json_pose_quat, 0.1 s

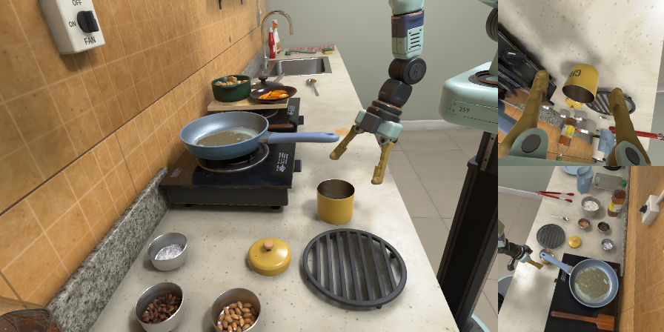R 287 -158 947, 44 -14 -89, -3 99 -17, 100. Camera 796 213 1310, -46 -74 -49, -82 57 -10
{"arm": {"position": [0.287, -0.158, 0.947], "rotation": [0.224, -0.034, 0.971, -0.079], "gripper": 0.100}}

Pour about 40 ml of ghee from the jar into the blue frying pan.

{"arm": {"position": [0.297, -0.156, 0.945], "rotation": [0.325, -0.066, 0.942, -0.045]}}
